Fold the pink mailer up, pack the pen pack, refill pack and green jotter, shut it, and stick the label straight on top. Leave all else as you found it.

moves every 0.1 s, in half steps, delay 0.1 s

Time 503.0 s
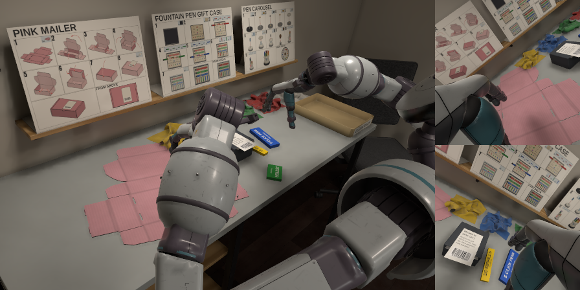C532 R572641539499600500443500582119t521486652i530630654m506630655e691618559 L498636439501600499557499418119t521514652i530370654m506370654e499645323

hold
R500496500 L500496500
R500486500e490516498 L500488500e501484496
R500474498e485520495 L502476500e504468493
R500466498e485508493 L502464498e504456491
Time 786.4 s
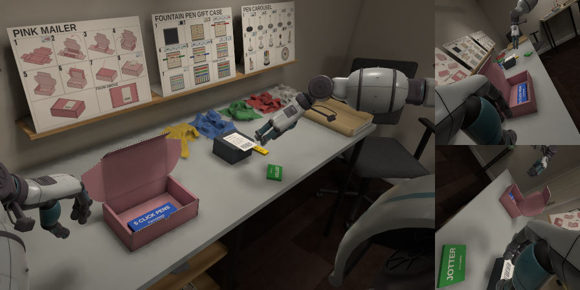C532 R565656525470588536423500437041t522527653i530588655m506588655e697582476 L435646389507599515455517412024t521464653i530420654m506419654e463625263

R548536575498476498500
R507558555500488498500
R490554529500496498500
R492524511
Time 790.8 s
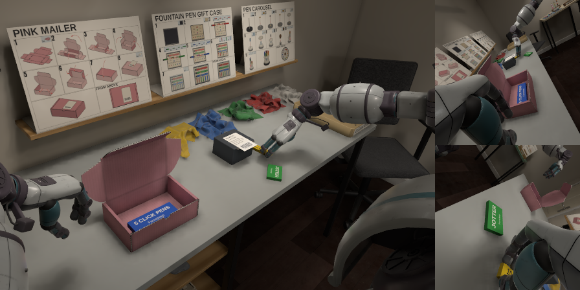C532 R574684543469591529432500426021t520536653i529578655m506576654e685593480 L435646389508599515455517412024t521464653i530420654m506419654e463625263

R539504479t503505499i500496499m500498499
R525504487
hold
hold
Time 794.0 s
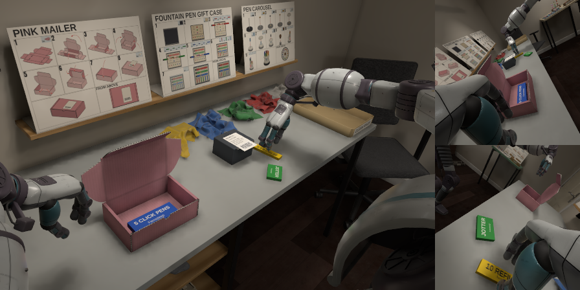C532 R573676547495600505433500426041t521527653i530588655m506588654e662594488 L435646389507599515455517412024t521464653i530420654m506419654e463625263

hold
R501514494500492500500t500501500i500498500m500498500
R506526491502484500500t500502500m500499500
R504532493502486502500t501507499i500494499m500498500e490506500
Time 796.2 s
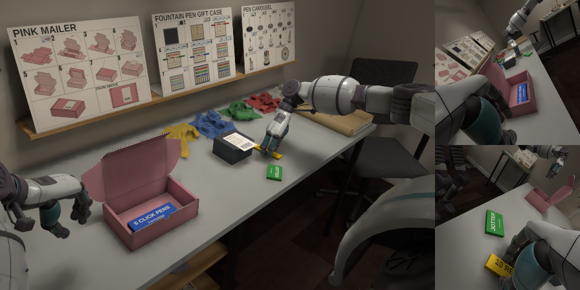C532 R573684546493600505440500420025t522534653i530579654m505579654e658597488 L435646389507599515455517412024t521464653i530420654m506419654e463625263

R502486500
R503468496m501494498
R510442490
R518426483
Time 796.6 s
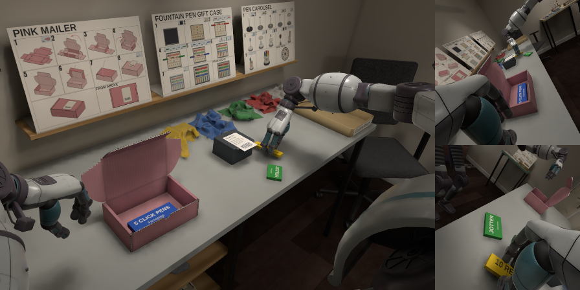C532 R574678545493600505440500420024t522534653i530579654m506579654e662594488 L435646389508599515455517412024t521464653i530420654m506419654e463625263

R522416482e550458496
R517416477500502500500e548456496
R496426460498510500500
R471442445498518500500
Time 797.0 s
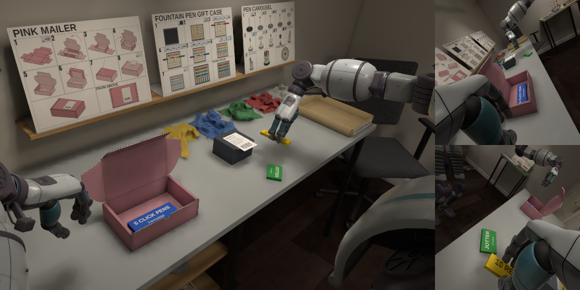C532 R577660539494600506437501422024t522534653i530579654m506579654e674585486 L435646389507599515455517412024t521464653i530420654m506419654e463625263

R447468432498524500500
R432486427498528502500
R426496425500530502500e513492497
R424498425500530502500
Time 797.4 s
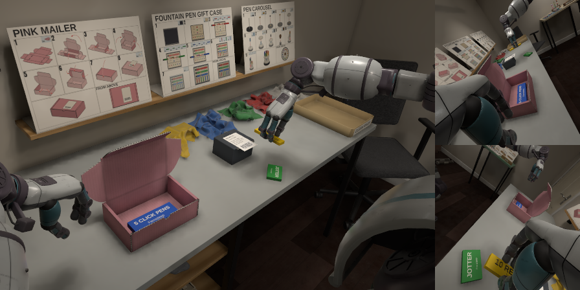C532 R565655526496600507425501434024t522534653i530579654m506579654e678584485 L435646389508599515455517412024t521464653i530420654m506419654e463625263

R424496423500530502500
R424498421499532504500
R424498423499532504500t502516496e489496504
R424500423500530502500e474496509
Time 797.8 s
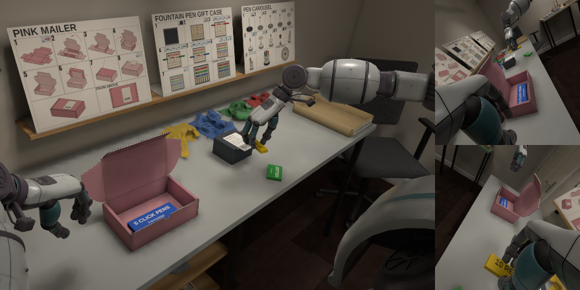C532 R547655507497600508410501457024t522534653i530579654m506579654e677583486 L435646389507599515455517412024t521464653i530420654m506419654e463625263

R422498425500530502500e467496512
R422500425500530502500
R424498425502530502500
R422498425502532502500
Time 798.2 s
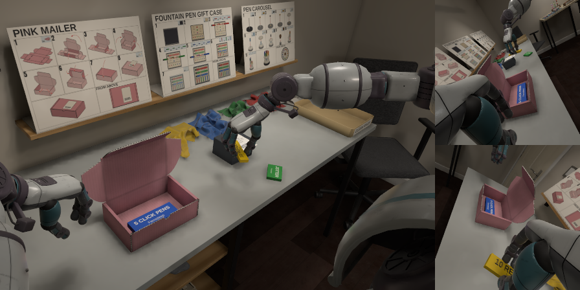C532 R532654493499600508403501475024t522534653i530579654m506579654e671583488 L435646389507599515455517412024t521464653i530420654m506419654e463625263

R422500425500534502500
R421502426500534500500e424512513
R419504428502536500500e414516511
R419504430502536500500e404518509
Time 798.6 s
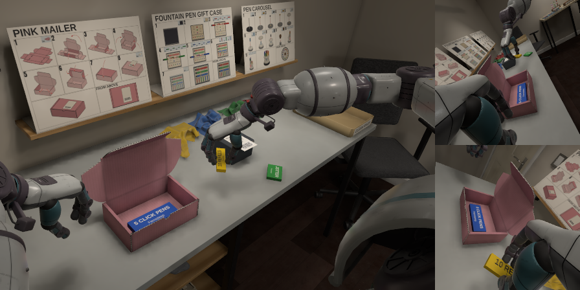C532 R516654477501600508400501501024t522534653i530579654m506579654e656585490 L435646389507599515455517412024t521464653i530420654m506419654e463625263

R420506434502536500500
R421504437502538500500
R423504437502538500500
R423506437504538501500e381526483
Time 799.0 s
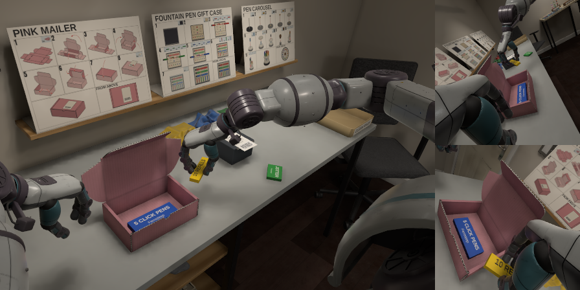C532 R497655461503600507405501532024t522534653i530579654m506579654e629592491 L435646389507599515455517412024t521464653i530420654m506419654e463625263

R423506437504538501500e376520478
R421506437502536500500e374522470
R423510437502536498500e373524461
R423508439504536499500e375520454
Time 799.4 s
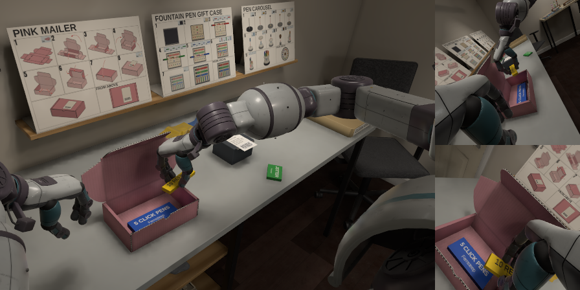C532 R480656447505600506418501557024t522534653i530579654m506579654e602596485 L435646389507599515455517412024t521464653i530420654m506419654e463625263

R430518443502534498500e386524450
R441524451502530500500e404526449
R465518472502518500500
R488506491
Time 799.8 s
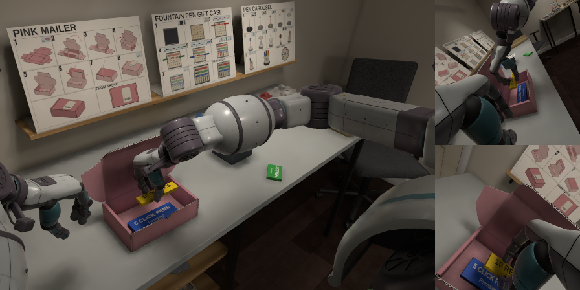C532 R469659437507600505431501572024t522534653i530579654m506579654e586600477 L435646389507599515455517412024t521464653i530420654m506419654e463625263

hold
hold
hold
hold
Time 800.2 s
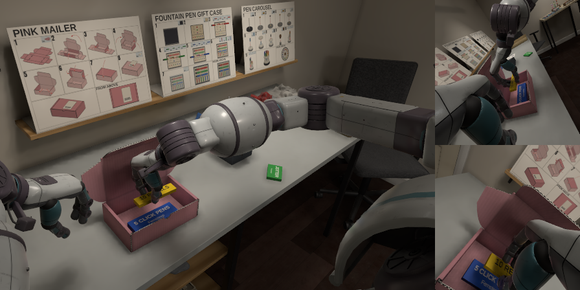C532 R469660437506600505432500573024t522534653i530579654m506579654e583601475 L435646389507599515455517412024t521464653i530420654m506419654e463625263

hold
hold
R500500500
hold
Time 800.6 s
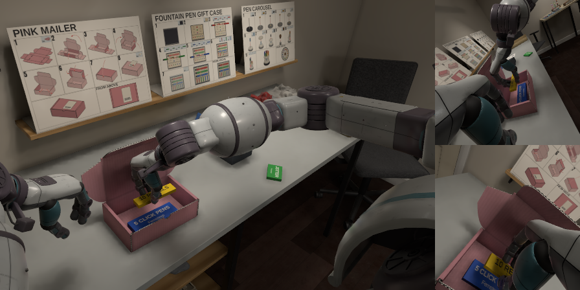C532 R468660437507600506432500573024t522534653i530579654m506579654e583601475 L435646389507599515455517412024t521464653i530420654m506419654e463625263

hold
R497530504t503516496
R494560507
R497566505e500528492
R497554504e499520494
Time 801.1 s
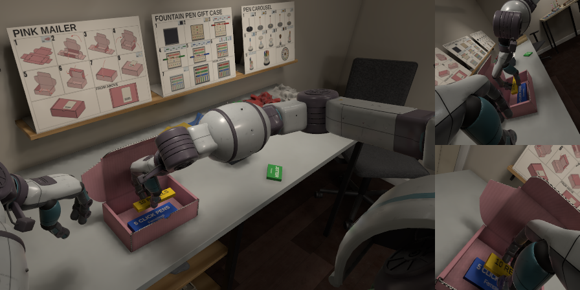C532 R468668438507600505432501573024t523534653i530579654m506578654e583606474 L435646389507599515455517412024t521464653i530420654m506419654e463625263

R500548502e502520492
R500544500
R500532500
R502526498
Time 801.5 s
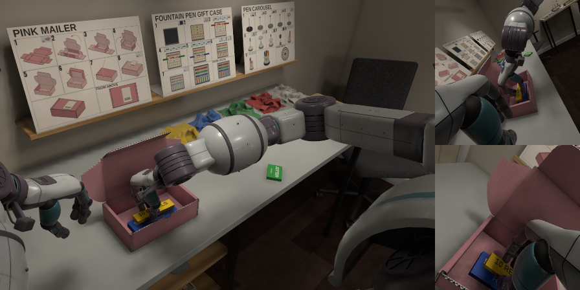C532 R467677438507600506432501573024t523534653i530579654m506578654e583609473 L435646389507599515455517412024t521464653i530420654m506419654e463625263

R500512500
hold
hold
hold
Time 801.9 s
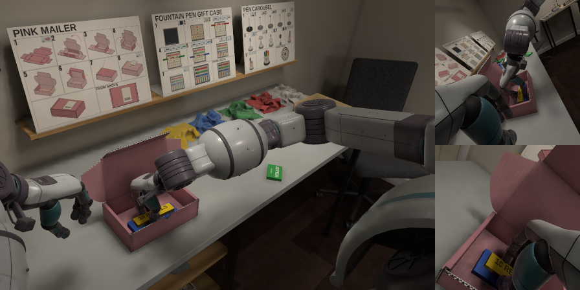C532 R467679438506600506432500573024t523534653i530579654m506578654e584611472 L435646389507599515455517412024t521464653i530420654m506419654e463625263

Rt500508498i500495499m500498499
Rt500501500i500500501m500499500
Rt500499500i500501500m500501500
hold
Rt501500500i500502500m500501500
Rt501500500m500502500
Rt500496500i500507501m500505500
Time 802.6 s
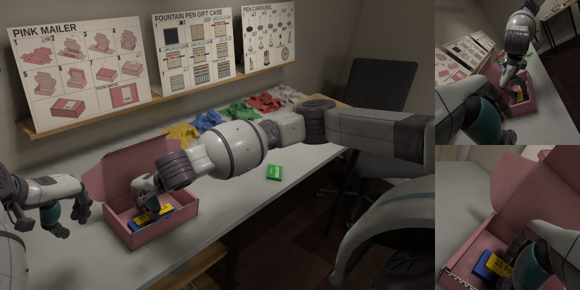C532 R467679438506600506432500573028t523531653i530579654m506580654e584611472 L435646389507599515455517412024t521464653i530420654m506419654e463625263

R502506502500500498500t499496500i500510501m500507500
Rt498496500i500511501
R500506502t499499500i500511501
Rt499501500i500502500
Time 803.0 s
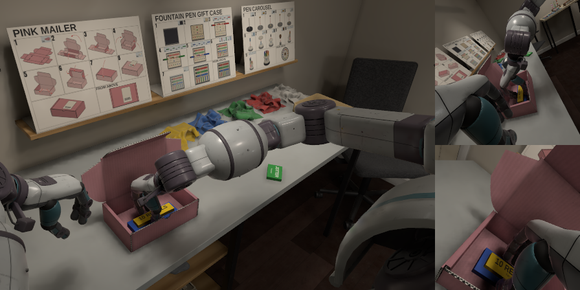C532 R467680438506600506432500573040t522527653i530589655m506586654e584611472 L435646389507599515455517412024t521464653i530420654m506419654e463625263

Ri500498500
Ri500496500
Rt500502500
Ri500499500
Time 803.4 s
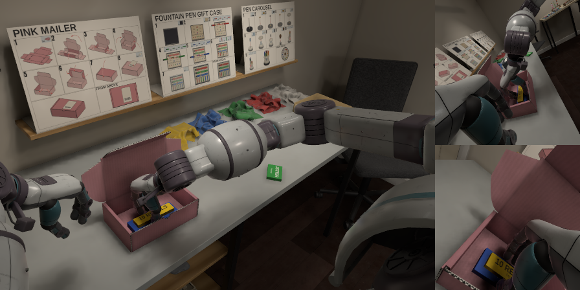C532 R467680438507600506432500573039t522528653i530588655m506587654e584611472 L435646389507599515455517412024t521464653i530420654m506419654e463625263

hold
hold
R502500500t499501500
hold
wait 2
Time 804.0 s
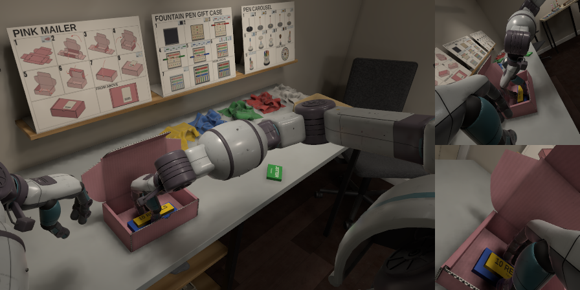C532 R468680438507600506432500573037t521529653i530587655m506587654e584611472 L435646389507599515455517412024t521464653i530420654m506419654e463625263

R500464498t500496500i500503500m500503500
R502426498t500492500i500507500m500507501e499462514
R508406502500498500500t500489500i500509500m500510500e504450521
R521414508t501489500i500510500m500511500e517454524
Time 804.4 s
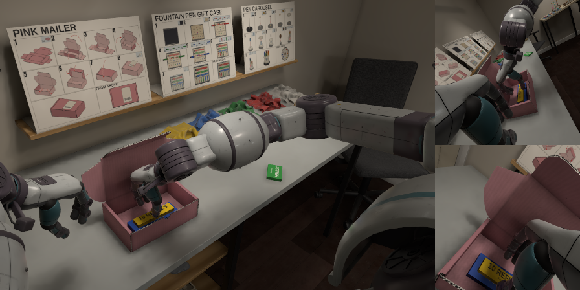C532 R468670438506600506432500573047t521524653i530592655m506592655e584607473 L435646389507599515455517412024t521464653i530420654m506419654e463625263

R549436531498492500500t501489500i500511500m500511500e555464538
R578458557498486500500t500489500i500511500m500511500e600470551
R600484570496484499500e628482553
R605492575496482501500e641482548
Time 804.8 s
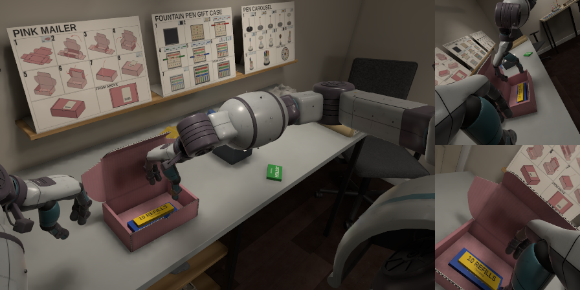C532 R480657446506600506426500568075t521511653i530605655m506606655e596599481 L435646389508599515455517412024t521464653i530420654m506419654e463625263

R607500575496482501500e649482539
R607500575496482501500e650478527
R605500577496482501500e648476516
R605502577496482499500e645472508
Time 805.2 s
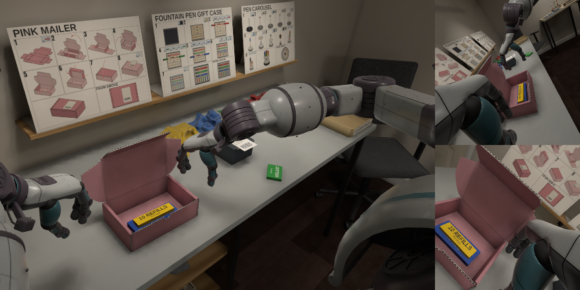C532 R503657463504600505418500557079t521508653i530607655m506608654e627595490 L435646389507599515455517412024t521464653i530420654m506419654e463625263

R605502575496482499500e644474497
R605500577496482501500e639470488
R607502575496482501500e635468481
R605500575496484501500e626466475
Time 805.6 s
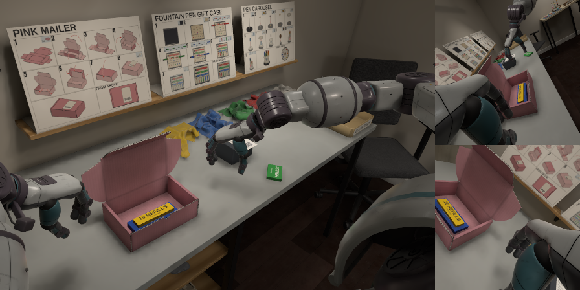C532 R529657481503600503410501543079t521508653i530607655m506608654e665587488 L435646389508599515455517412024t521464653i530420654m506419654e463625263

R605498577496484501500
R605500577496482501500
R605502577496482501500
R605502577498482502500
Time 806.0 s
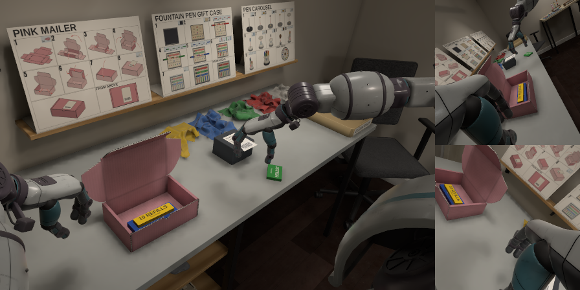C532 R549657495501600502405501532079t521508653i530607655m506608654e684582483 L435646389507599515455517412024t521464653i530420654m506419654e463625263

R601506576498484502500
R592514570496486501500
R566540548498490500500
R536562526498494498500
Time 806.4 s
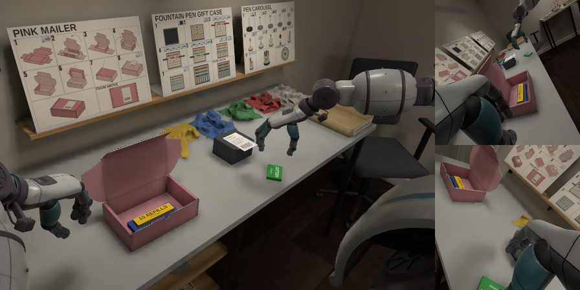C532 R569659511500600500402500521079t521508653i530607655m506608654e700578475 L435646389507599515455517412024t521464653i530420654m506419654e463625263

R512548509
R502516502500500500500
hold
hold
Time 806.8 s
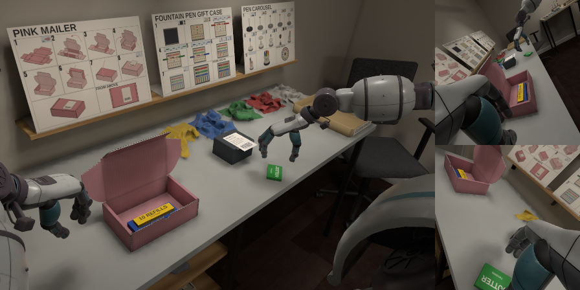C532 R572667513500600500402500519079t521508653i530607655m506608654e701579474 L435646389507599515455517412024t521464653i530420654m506419654e463625263

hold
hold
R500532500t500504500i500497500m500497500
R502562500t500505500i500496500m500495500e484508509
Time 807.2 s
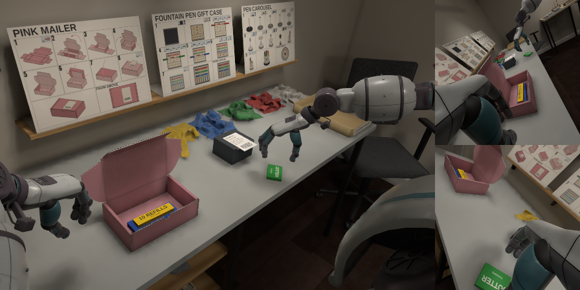C532 R572669513500600500402500519078t521509653i530607655m506607654e701580474 L435646389507599515455517412024t521464653i530420654m506419654e463625263

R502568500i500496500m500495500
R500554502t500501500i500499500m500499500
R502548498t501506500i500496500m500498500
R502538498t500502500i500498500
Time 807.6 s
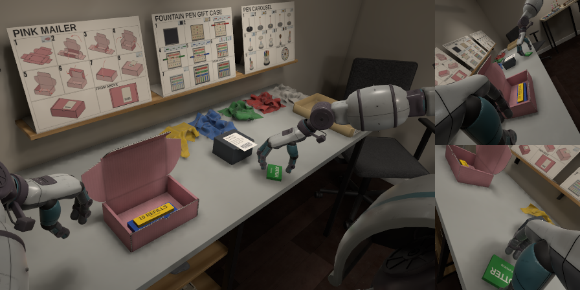C532 R573682513500600499402501519070t521513653i530603655m506603654e697582476 L435646389507599515455517412024t521464653i530420654m506419654e463625263

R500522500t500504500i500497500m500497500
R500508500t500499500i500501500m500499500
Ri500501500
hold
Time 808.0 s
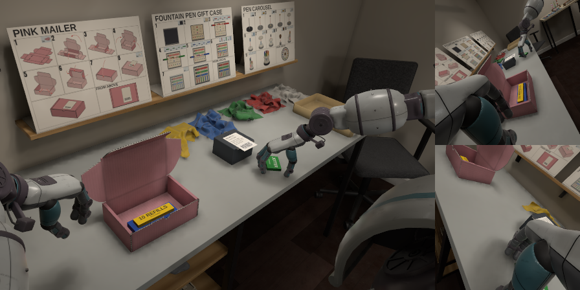C532 R572685513500600500402500519066t521515653i530601655m506601654e697583476 L435646389507599515455517412024t521464653i530420654m506419654e463625263

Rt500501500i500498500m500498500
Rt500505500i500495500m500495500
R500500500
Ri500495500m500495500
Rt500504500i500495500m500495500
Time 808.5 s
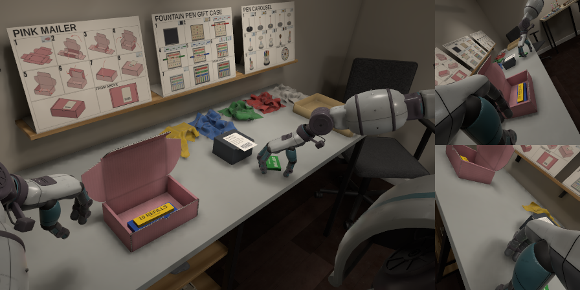C532 R572684513500600500402500519057t521519653i530597655m506596654e697583476 L435646389507599515455517412024t521464653i530420654m506419654e463625263

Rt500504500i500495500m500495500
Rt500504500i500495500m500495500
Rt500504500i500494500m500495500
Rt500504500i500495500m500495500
